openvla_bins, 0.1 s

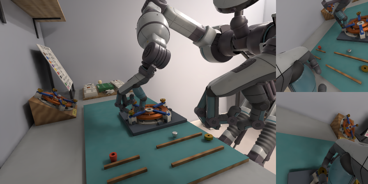R -26 87 646, 10 97 24, -96 3 29, 8, tips 24 38 133, 26 77 135, 9 56 78. L 205 86 347, 9 97 24, 98 -4 -22, 17, tips 24 -32 133, 26 -84 135, 9 -54 93. Base. Camera 313, -9 -97 -25

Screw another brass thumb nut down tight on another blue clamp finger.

128 128 128 132 167 138 0 128 128 128 128 128 128 128 128 128 128 128 128 128 128 128 36 128 128 128 128 128 128 128 128 128 128 128 128
